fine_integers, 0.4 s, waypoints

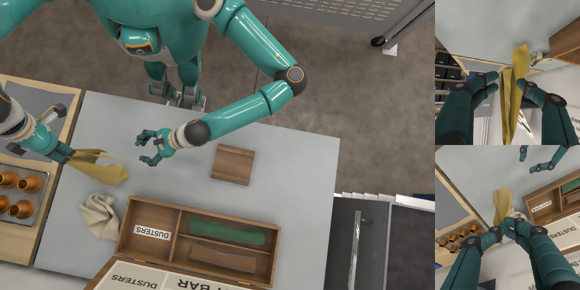R 555 -29 1210, 19 0 -98, 39 92 8, 0, tips 0 -6 145, 12 1 146, -12 2 146. L 494 96 1021, 28 -77 -58, 94 34 0, 30, tips 0 24 146, 12 -23 147, -12 -23 146. Base. Camera 558 356 1804, -16 -3 -99, -20 98 0
55501,-2881,121030,5999,28966,590,0,0,-607,14452,1152,138,14647,-1152,244,14574,49429,9647,102071,12984,18610,-6756,3040,0,2436,14575,1151,-2336,14673,-1152,-2292,14631,0,0,0

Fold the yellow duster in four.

55456,-2890,120869,2472,29377,225,0,0,1750,13015,1151,-1849,13442,-1151,-1521,13531,50137,9324,101597,13574,18304,-7047,3064,0,2432,14580,1152,-2348,14679,-1152,-2284,14705,2,11,0
